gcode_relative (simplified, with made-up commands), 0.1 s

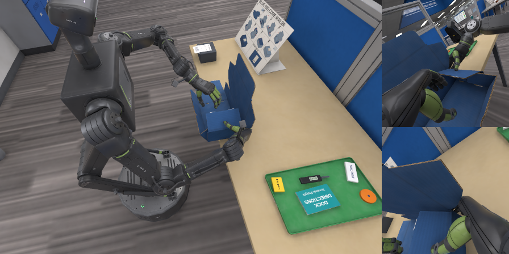R 534 -97 870, -11 93 -36, 93 -4 -37, 93, tips 15 -7 123, 21 100 125, 4 100 125, -13 102 121, -28 100 105. L 434 21 904, 17 -29 -94, -74 60 -32, 58, tips 15 -11 125, 21 -83 126, 4 -83 125, -13 -84 122, -27 -82 111. Base. Camera 271 -638 1664, 5 58 -81, 98 -19 -7

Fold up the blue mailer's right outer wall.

T1 G91 G1 X0.0 Y0.0 Z0.0 A0.0 B0.0 C0.0 S77.8
T1 M100 (thumb) -0.8 1.6 1.0
T2 G91 G1 X-5.8 Y-7.4 Z2.1 A0.1 B-0.7 C3.8 S58.1
